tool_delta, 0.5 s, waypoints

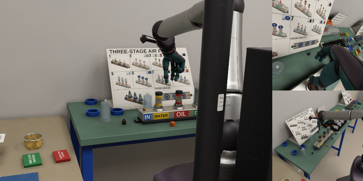R 152 251 1274, 0 100 0, 57 0 82, 50, tips 15 14 124, 24 79 125, 6 79 125, -10 40 66, -22 39 59. Base. Camera 409, 0 23 97, 100 -2 0

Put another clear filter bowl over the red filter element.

R591466545500500501501t500500500i500500500m500500500r500500500l500500500 B500500500
